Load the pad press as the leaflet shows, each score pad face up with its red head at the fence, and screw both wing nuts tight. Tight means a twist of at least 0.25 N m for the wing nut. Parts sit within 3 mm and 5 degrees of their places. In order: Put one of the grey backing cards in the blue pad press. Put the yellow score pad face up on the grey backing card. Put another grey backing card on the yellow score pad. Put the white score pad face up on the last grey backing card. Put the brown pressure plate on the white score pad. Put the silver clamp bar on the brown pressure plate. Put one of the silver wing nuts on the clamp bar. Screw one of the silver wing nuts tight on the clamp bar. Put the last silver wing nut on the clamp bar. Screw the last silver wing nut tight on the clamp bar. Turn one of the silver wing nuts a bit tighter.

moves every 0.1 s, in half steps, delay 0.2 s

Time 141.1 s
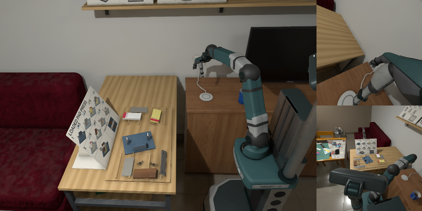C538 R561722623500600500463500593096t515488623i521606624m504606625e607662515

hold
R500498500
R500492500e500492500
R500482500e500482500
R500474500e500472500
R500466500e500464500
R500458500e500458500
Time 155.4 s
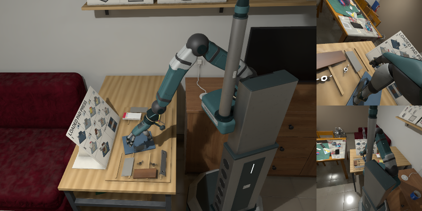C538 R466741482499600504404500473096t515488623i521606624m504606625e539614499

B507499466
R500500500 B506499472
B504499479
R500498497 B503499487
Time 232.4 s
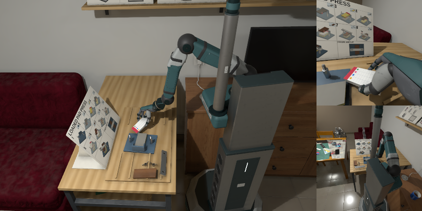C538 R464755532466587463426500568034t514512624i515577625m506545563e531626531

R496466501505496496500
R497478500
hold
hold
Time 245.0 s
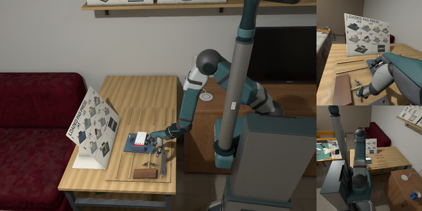C538 R482742463463587466430498572049t515503625i515590625m506544574e544613460

B455501475
B463501480
B472501484
R500500500 B481501489
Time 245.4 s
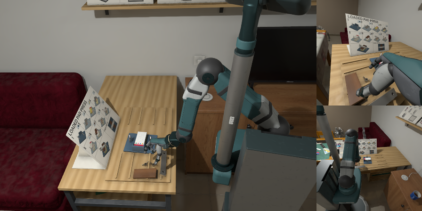C538 R481742452460587470437498577049t515503625i515590625m506544574e543613443

B491501495
B496500495
B493501488
B486501476
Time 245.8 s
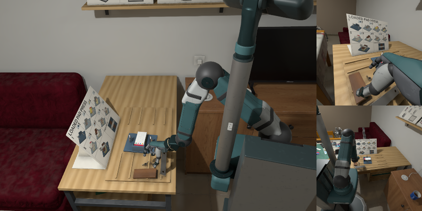C538 R480742449459587471439498579049t515503625i515590625m506544574e542613436

R502500499 B479501465
B473501456
B467502447
B463502439
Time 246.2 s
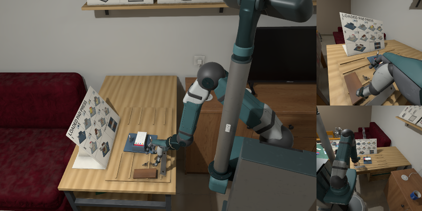C538 R484742453457587475448498585049t515503625i515590625m506544574e543613434

B459503433
R500500500 B456503427
R501500502 B454503425
B453504423
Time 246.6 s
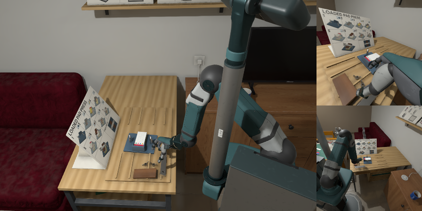C538 R490742459452587484466498594049t515503625i515590625m506544574e544613429

B453504422
B454504425
B456503429
B460503435
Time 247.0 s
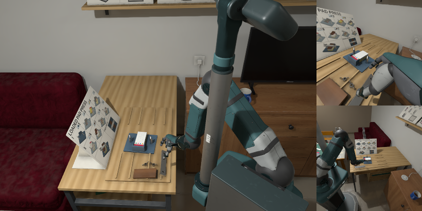C538 R499742464450587496489498599049t515503625i515590625m506544574e545613422

B465503441
R501500502 B470502449
B475502460
B481501470
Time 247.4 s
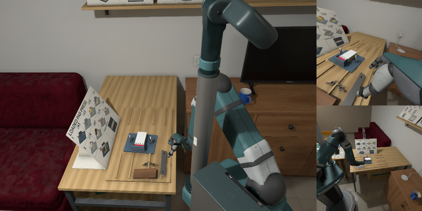C538 R507742467450587505508498600049t515503625i515590625m506544574e544613417

R500500500 B487501480
R500500500 B494501490
B492501498
R500500500 B480501503
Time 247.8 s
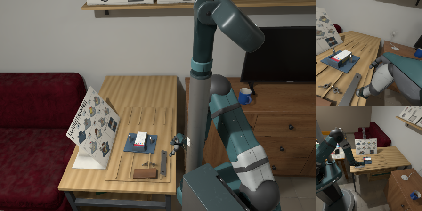C538 R509742467451587508514498599049t515503625i515590625m506544574e543613415

B464501508
B453500514
B449500517
B452499516
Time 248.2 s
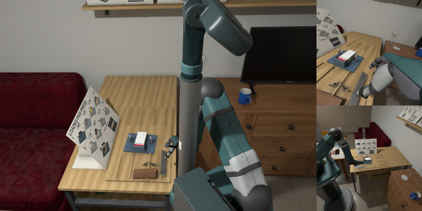C538 R499742462450586508514498599049t515503625i515590625m506544574e536613411

B462499514
B477499510
hold
hold
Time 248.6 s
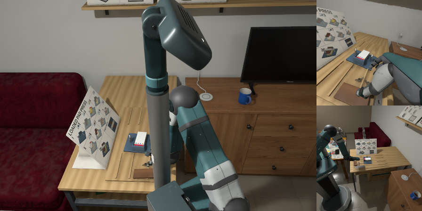C538 R478742451451587507510498599049t515503625i515590625m506544574e514613400

hold
hold
hold
hold
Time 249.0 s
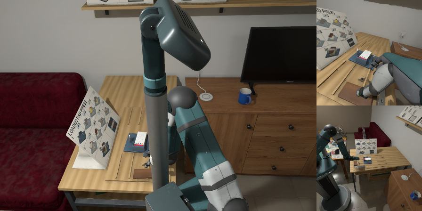C538 R478742451450587506510498600049t515503625i515590625m506544574e514613400

hold
hold
hold
R500512494
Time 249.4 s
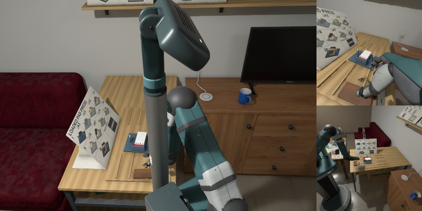C538 R478742451450587506510498599049t515503625i515590625m506544574e514613400

R502524490499498498500
R502540485498496494500
R503550479498494494500
R501544480499494496500
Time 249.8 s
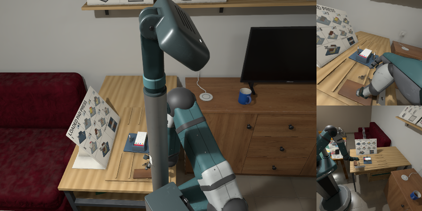C538 R478747449452587505508499600049t515503625i515590625m506544574e512617402

R501532486499496496500
R502516493
hold
hold
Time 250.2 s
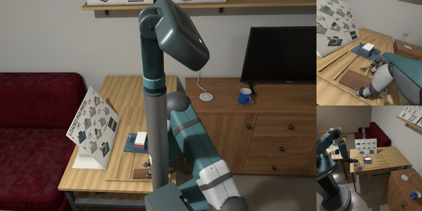C538 R479754446454589503505500600049t515503625i515590625m506544574e510622405

hold
hold
hold
R499500498
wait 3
R500510500
R500520500
R499530498
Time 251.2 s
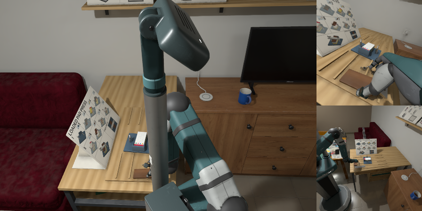C538 R479755446454589503505500600049t515503625i515590625m506544574e510623406

R499536498
R500532500
R500524500
R500514500
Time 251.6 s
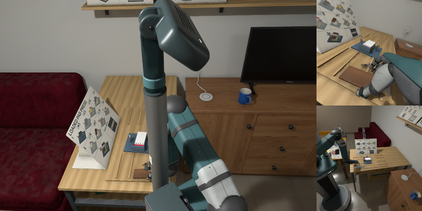C538 R478761445454589502505500600049t515503625i515590625m506544574e508628408

R500508500
hold
hold
R502500499500500500500t500504500i500494500
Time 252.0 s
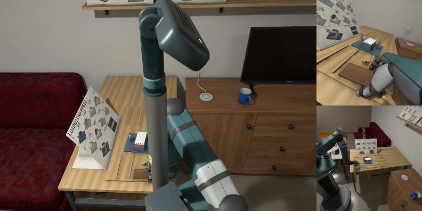C538 R478765445454589502505500600049t515503625i515590625m506544574e507632410

Rt500510500i500488500
Rt500510500i500488500
Rt500510500i500488500
Rt499509500i500495500
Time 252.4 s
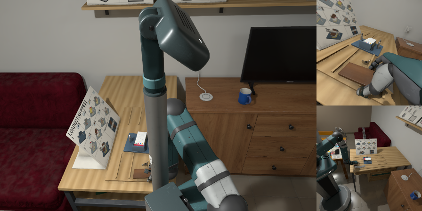C538 R479765445454589502505500600039t515509625i515582625m506544574e507632410

R500498500t500502500
Rt501509499i502489498m500500497
R500500500t501516497i502481496
Rt501518497i502481496m500500497
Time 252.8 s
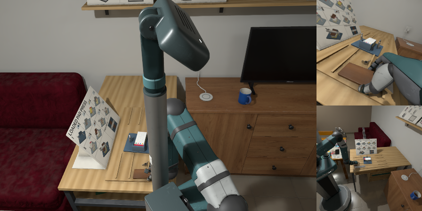C538 R479764445454589502505500600034t515512625i515579626m506544574e507631410

R500496500t501521496i502480496m500500497
R500488500t501522497m500500497
R500474500m500500497
R500464500t501521497i502480496m500500497
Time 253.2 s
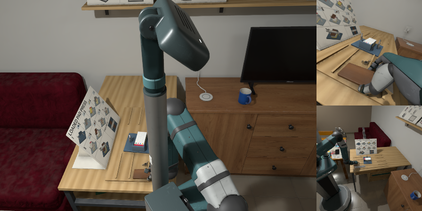C538 R479764445454589502505500600033t515513624i515577625m506544570e507631410

R500464500
R500472497m500500497
R500482500
Rt502521497m500500497
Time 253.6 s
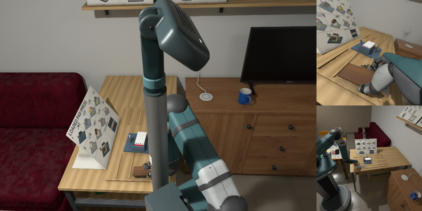C538 R479757445454589503505500600033t515513624i515577625m506544566e509625407

hold
hold
R505492506500498497500
R512480514502494490500
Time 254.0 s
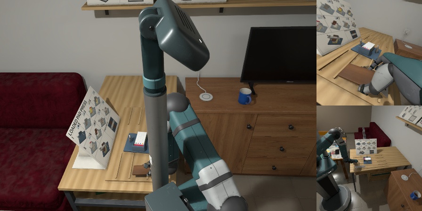C538 R479756446454589503505500600033t515513624i515577625m506544563e510623406

R524464527503490482500
R534452539502486475500
R539442548501480470500
R543436553501478467500
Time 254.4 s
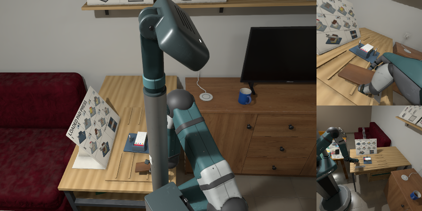C538 R484749451465594501498498600033t516513624i515577625m506544563e515616403

R542438551501478470500
R537446545500480473500
R529460533500484482500
R518474521499490487500
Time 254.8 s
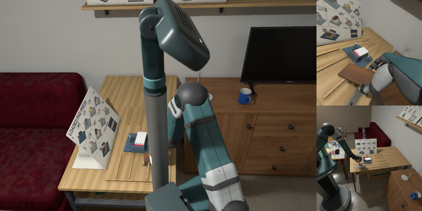C538 R492738460484599498484500599033t516513624i515577625m506544563e521608399

R511488512
hold
hold
hold
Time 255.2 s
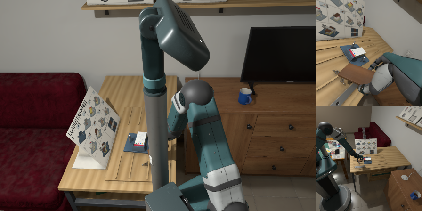C538 R495733464492600497477501597033t516513624i515577625m506544563e525605396

B501500500
B508500503
B520500508
B535501518
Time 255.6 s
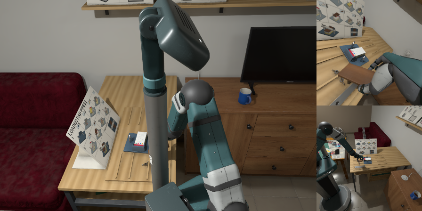C538 R497733465493600497478501598033t516513624i515577625m506544563e526605397

R504500502 B547502527
B555503529
B559503529
R499498498 B559503527
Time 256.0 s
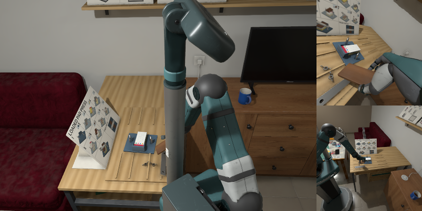C538 R508733473492600497474501597033t516513624i515577625m506544563e540605406

B554503525
R499500498 B546503521
B534503514
B520503507
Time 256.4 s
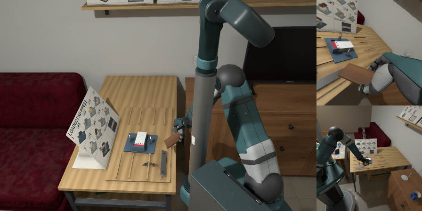C538 R519733484492600496468501595033t516513624i515577625m506544563e555605419

R499498498 B507502503
B505502508
B511503520
B518503534
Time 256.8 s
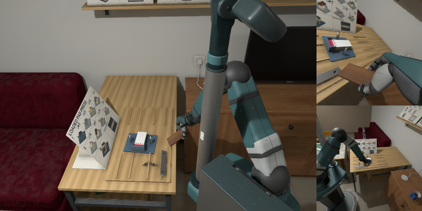C538 R520733485493600496465501594033t516513624i515577625m506544563e558605422

B524503543
R499500498 B529503552
B533504560
R500500500 B536504566
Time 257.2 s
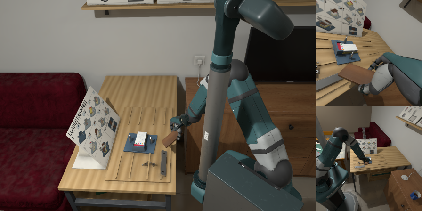C538 R511733484493600495453501588033t516513624i515577625m506544563e557605426

B538504568
B539504571
R499500498 B539504571
B537504568
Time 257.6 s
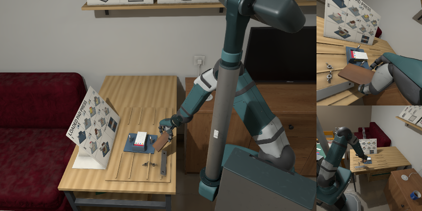C538 R499733479494600494436501577033t516513624i515577625m506544563e555605431

B534503562
B531503553
B526502544
B521502534
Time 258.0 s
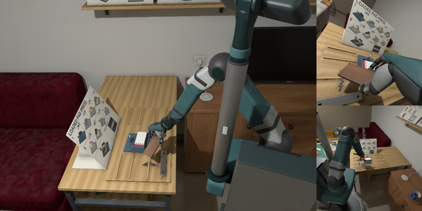C538 R486733472496600493421501561033t516513624i515577625m506544563e552605436

R500498500 B514502523
B508501511
R501500502 B505501500
B513501490
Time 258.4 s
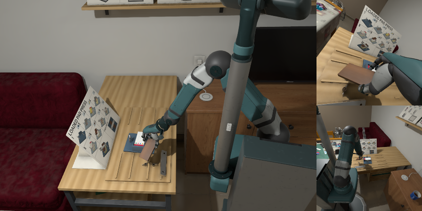C538 R481733468497600492415501553033t516513624i515577625m506544563e550605440

B526501479
B535500465
B532499461
R502498499 B520500471
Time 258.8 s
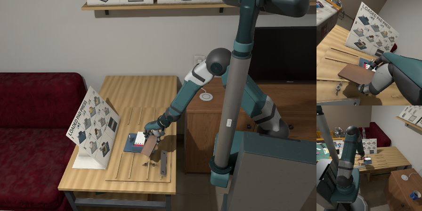C538 R486733481497600493417501556033t516513624i515577625m506544563e553605452

B510500488
R498498491 B511500507
B521500521
B533501529
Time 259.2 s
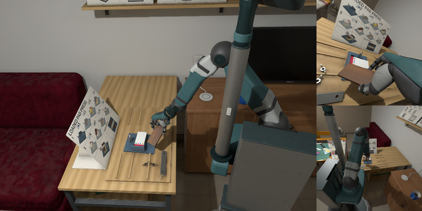C538 R491733491496600493419501559033t516513624i515577625m506544563e557605459

R501500504 B543501535
B551501542
R499500498 B558502550
R500500500 B562502557
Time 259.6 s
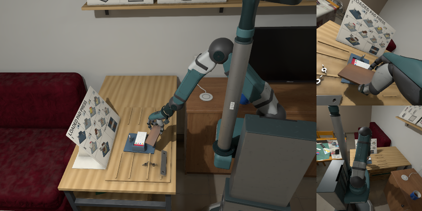C538 R487733493497600492413501549033t516513624i515577625m506544563e557605467

B565502559
B566503561
B565503563
B563503561
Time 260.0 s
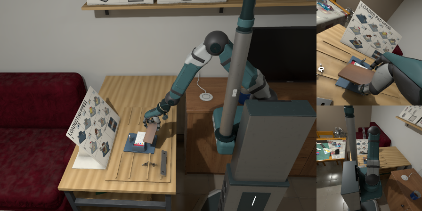C538 R480733498499600492405501531033t516513624i515577625m506544563e553605488

B558502556
B551502550
B543501543
B534501533
